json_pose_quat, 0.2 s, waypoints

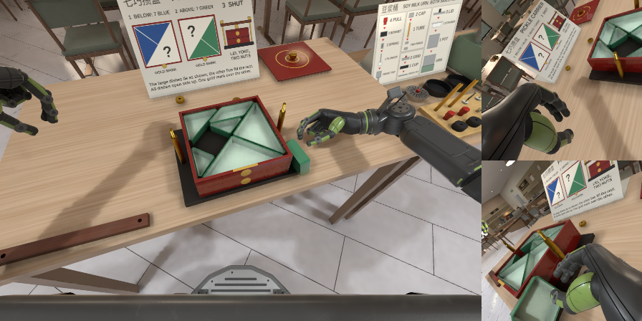R 463 -174 73, -53 78 -32, 83 55 -4, 18, tips 15 30 124, 24 64 126, 6 64 125, -10 40 66, -21 39 60. L 370 368 224, 0 0 -100, -93 37 0, 19, tips 15 -30 124, 24 -64 125, 7 -64 126, -10 -40 66, -22 -39 60. Base. Head 0 55. Camera 93 1 498, 57 0 -82, 0 -100 0
{"right": {"position": [0.463, -0.174, 0.073], "rotation": [0.523, -0.396, -0.708, -0.262], "gripper": 0.018, "thumb": [0.015, 0.030, 0.124], "index": [0.024, 0.064, 0.126], "middle": [0.006, 0.064, 0.125], "ring": [-0.010, 0.040, 0.066], "little": [-0.021, 0.039, 0.060]}, "left": {"position": [0.370, 0.368, 0.224], "rotation": [0.002, 0.560, -0.828, 0.001], "gripper": 0.019, "thumb": [0.015, -0.030, 0.124], "index": [0.024, -0.064, 0.125], "middle": [0.007, -0.064, 0.126], "ring": [-0.010, -0.040, 0.066], "little": [-0.022, -0.039, 0.060]}, "base": [0.000, 0.000, 0.000], "head": [0.000, 0.961]}

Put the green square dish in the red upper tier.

{"right": {"position": [0.463, -0.172, 0.071], "rotation": [0.527, -0.393, -0.706, -0.262], "index": [0.024, 0.063, 0.126], "middle": [0.006, 0.063, 0.125], "ring": [-0.010, 0.041, 0.065], "little": [-0.021, 0.039, 0.059]}, "left": {"rotation": [0.001, 0.560, -0.828, 0.002], "little": [-0.021, -0.039, 0.059]}}
